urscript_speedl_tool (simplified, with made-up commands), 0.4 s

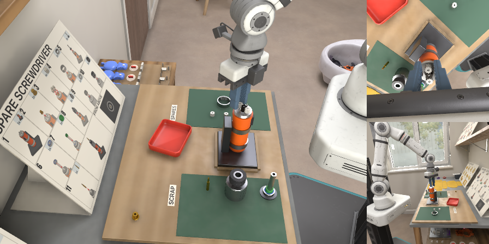R 136 552 644, 0 100 0, 75 0 66, 20. Camera 734, 1 70 72, 100 -1 0

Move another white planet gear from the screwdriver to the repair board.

speedl(in_tool([0.000, 0.000, 0.000, 0.00, 0.00, 0.00]), a=5)
rq_move(255)
